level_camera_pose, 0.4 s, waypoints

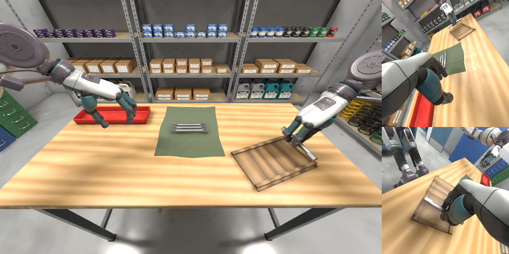R 383 358 325, 1 100 1, -97 1 -26, 10, tips 22 43 153, 30 74 154, 6 73 154. L -252 290 353, 1 100 0, -94 1 -35, 56, tips 21 -20 153, 30 -96 155, 6 -96 155. Base. Head 0 42. Camera 429, 0 67 74, 100 0 0
R596589331501600501403501474010t500500500i500500500m500500500 L437573338501600500406501465056t500500500i500500500m500500500 B500500500 E500500

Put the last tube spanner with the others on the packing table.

R582584336500600501400500502000t502517494i500490496m500495498 Lt500499500
